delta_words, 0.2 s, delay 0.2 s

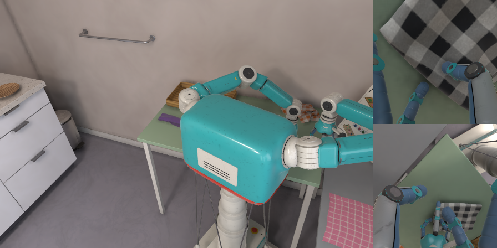R 525 908 940, -1 100 0, -91 0 41, 32, tips 0 -23 123, 96 0 108, 0 22 123, -96 0 108. L 446 1073 1136, -6 100 -3, -96 -6 -26, 28, tips 0 21 123, 92 0 112, 0 -20 123, -96 0 108. Base. Camera 1095, -6 62 78, 100 9 0

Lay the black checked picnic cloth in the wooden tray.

R right 0 close 1t500500500i499500500m500501500r501500500 L left 1 down 5 open 1t500500500i504500496m500499500r500500500 B500500500
